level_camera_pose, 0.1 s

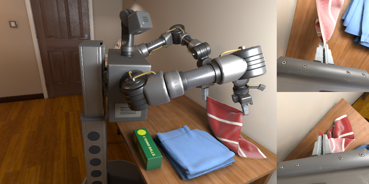R 594 410 738, 45 89 -2, -16 6 -99, 4. L 433 410 881, 17 97 -17, -85 6 -52, 3. Base. Camera 1353, 2 41 91, 100 -6 0
R648603434545589498484506401004 L608602470517597483415506448003 B500500500

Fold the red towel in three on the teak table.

R645595434543590496473508404000 L607594473517597486412509453001
